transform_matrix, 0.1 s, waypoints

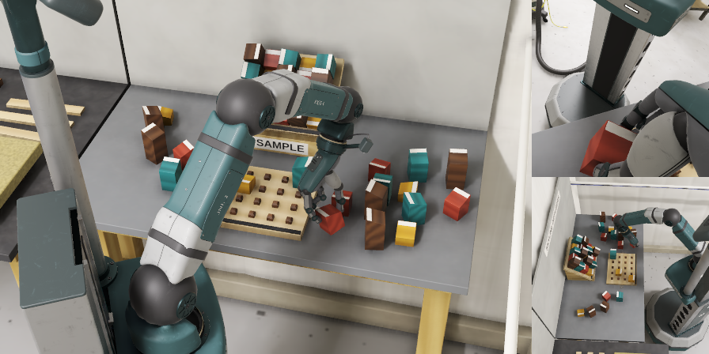R 436 253 76, 23 -28 -93, -97 -15 -19, 22, tips 15 21 124, 15 71 125, 7 44 65. Base. Camera 52 -913 1270, 16 73 -66, 97 -25 -4
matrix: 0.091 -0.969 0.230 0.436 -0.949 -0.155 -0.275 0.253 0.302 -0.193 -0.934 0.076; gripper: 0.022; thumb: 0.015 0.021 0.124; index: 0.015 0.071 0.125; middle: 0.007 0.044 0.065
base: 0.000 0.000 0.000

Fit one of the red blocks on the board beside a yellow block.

matrix: -0.080 -0.947 0.310 0.431 -0.944 -0.028 -0.328 0.274 0.320 -0.319 -0.892 0.086; gripper: 0.008; thumb: 0.016 0.037 0.121; index: 0.017 0.056 0.121; middle: 0.007 0.045 0.063
base: 0.000 0.000 0.001
